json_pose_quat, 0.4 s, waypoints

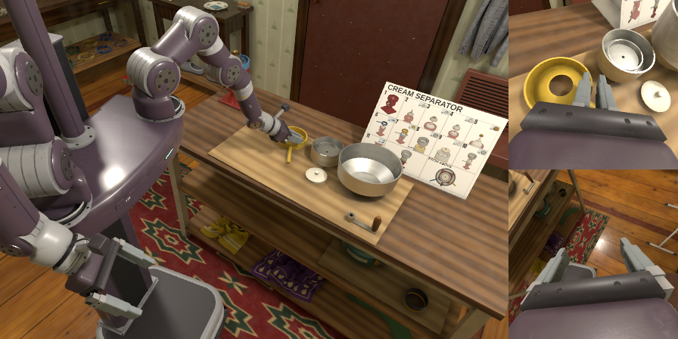R 267 -252 309, 64 24 -73, 35 -94 0, 94. L 353 612 70, 65 49 -58, 60 -80 0, 15. Base. Camera 591 -501 933, -26 69 -68, 93 36 1
{"right": {"position": [0.267, -0.252, 0.309], "rotation": [0.066, -0.915, -0.167, -0.361], "gripper": 0.094}, "left": {"position": [0.353, 0.612, 0.070], "rotation": [0.146, -0.844, -0.283, -0.432], "gripper": 0.015}, "base": [0.000, 0.000, 0.000]}

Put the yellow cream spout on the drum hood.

{"right": {"position": [0.268, -0.252, 0.309], "rotation": [0.065, -0.915, -0.167, -0.361]}, "left": {"position": [0.356, 0.613, 0.048], "rotation": [0.150, -0.841, -0.290, -0.432]}}
